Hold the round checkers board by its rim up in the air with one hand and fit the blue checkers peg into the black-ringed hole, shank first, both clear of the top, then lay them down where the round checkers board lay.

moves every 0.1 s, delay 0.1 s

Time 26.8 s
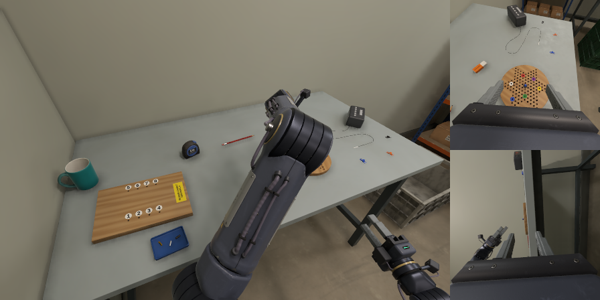C539 R611655350482500598500600500044e616598239 L576620422561571536551500414090e528557326

hold
hold
hold
hold
hold
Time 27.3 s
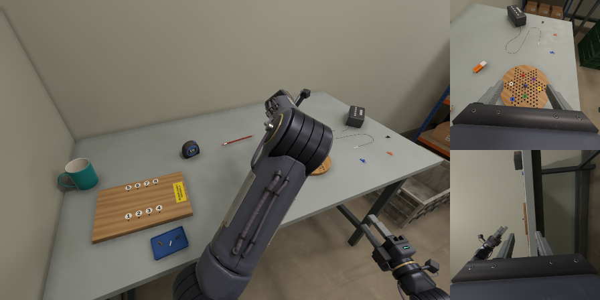C539 R611655350482500598500600500044e616598239 L576620422561571536551500414090e528557326

done
